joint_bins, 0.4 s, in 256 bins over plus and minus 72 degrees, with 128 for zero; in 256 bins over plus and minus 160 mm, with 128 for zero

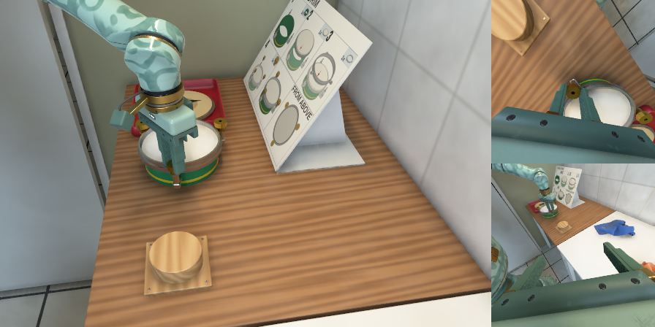R joints -3 49 7 136 -110 74 -63, 361 -187 276, 35 81 -47, 94 -34 11, 110. L joints 65 66 -86 94 -128 81 -129, 432 404 76, 2 1 -100, -68 73 0, 25. Torso joints 389. Base. Camera 570 -142 504, -1 79 -62, 100 2 0

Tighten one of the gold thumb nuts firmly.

128 128 128 128 128 128 128 255 128 128 129 128 128 129 133 83 128 128 128 128
